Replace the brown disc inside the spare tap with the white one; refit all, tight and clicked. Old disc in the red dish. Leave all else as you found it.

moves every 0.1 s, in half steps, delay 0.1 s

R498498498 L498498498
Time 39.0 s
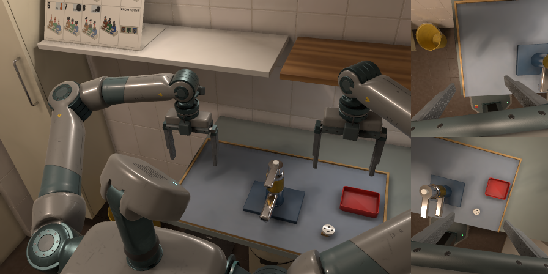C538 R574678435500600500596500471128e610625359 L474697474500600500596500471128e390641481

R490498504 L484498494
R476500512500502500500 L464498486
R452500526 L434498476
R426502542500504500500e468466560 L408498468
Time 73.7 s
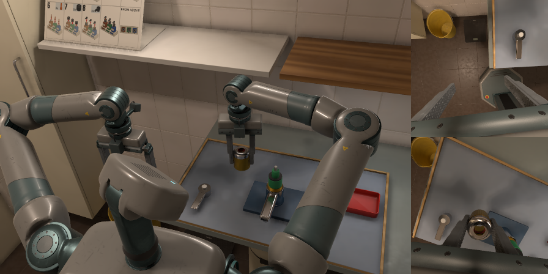C538 R510712483501600499599499484054e576644427 L428697458500600500596500471128e346646467

R476604520502540500500e478552530
R488580510502530500500
R494556504
R498528500
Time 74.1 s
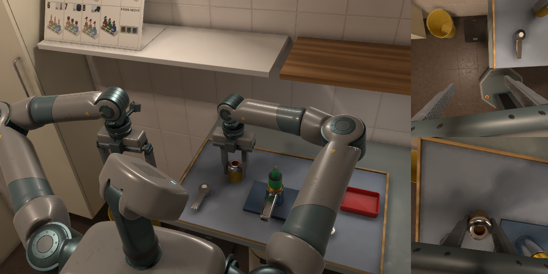C538 R506729487501600500593499463054e572652433 L428697458500600500596500471128e346646467

R500512498
hold
hold
R502500496500500500513
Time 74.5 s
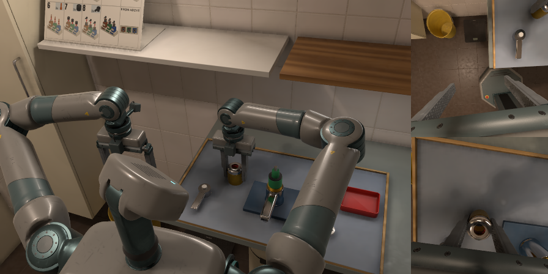C538 R506731487500600500592500462054e572654434 L428697458500600500596500471128e346646467

hold
hold
R500498498
R500488498
R500470498
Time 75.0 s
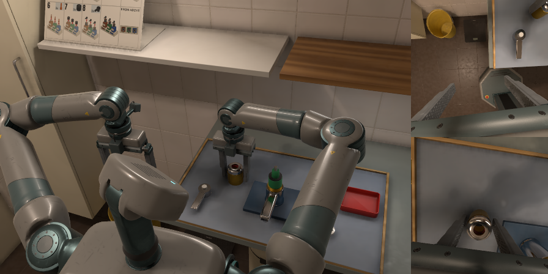C538 R506732487500600500592500462067e572654434 L428697458500600500596500471128e346646467

R502440498
R502408498
R508384492
R518370480
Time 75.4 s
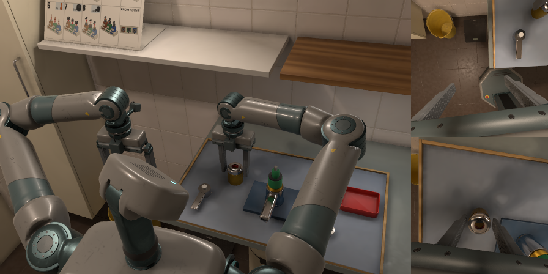C538 R506724487500600500592500462067e571650433 L428697458500600500596500471128e346646467

R534370464e522432460
R552378448e540436446
R570396432500500500496e556446434
R582414420e570462424
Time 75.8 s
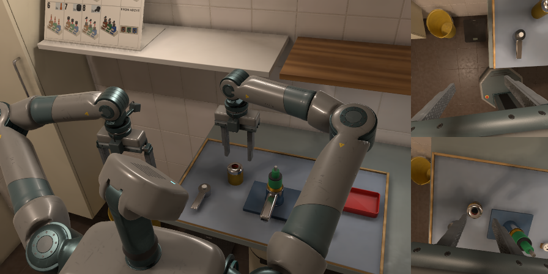C538 R510703483500600500592500462067e575639427 L428697458500600500596500471128e346646467

R592440412e580482418
R598468406e586498412
R592508412e584518418
R574554428e572538436
